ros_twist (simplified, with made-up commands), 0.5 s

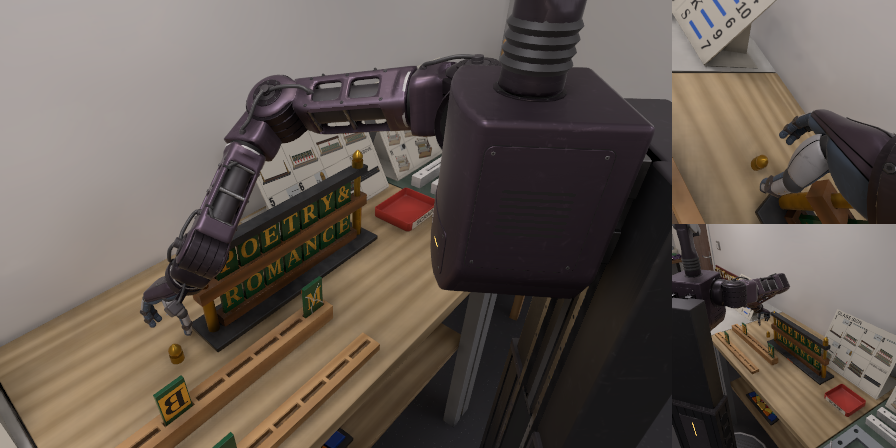R 549 -51 121, -1 0 -100, 97 -25 -1, 56, tips 13 5 105, 20 74 105, 5 73 106, -8 34 56, -18 33 50. Base. Camera 187 470 729, 10 -81 -58, -99 -12 -1

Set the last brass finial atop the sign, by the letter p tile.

twist: {linear: {x: 0.036, y: -0.018, z: -0.095}, angular: {x: 0.00, y: 0.00, z: -0.02}}
gripper: {position: 0.056}
thumb: {thumb_x: 0.000, thumb_y: 0.000, thumb_z: 0.000}
index: {index_x: 0.000, index_y: 0.000, index_z: 0.000}
middle: {middle_x: 0.000, middle_y: 0.000, middle_z: 0.000}
ring: {ring_x: 0.000, ring_y: 0.000, ring_z: 0.000}
little: {little_x: 0.000, little_y: 0.000, little_z: 0.000}
cmd_vel: {linear: {x: 0.000, y: 0.000}, angular: {z: 0.000}}
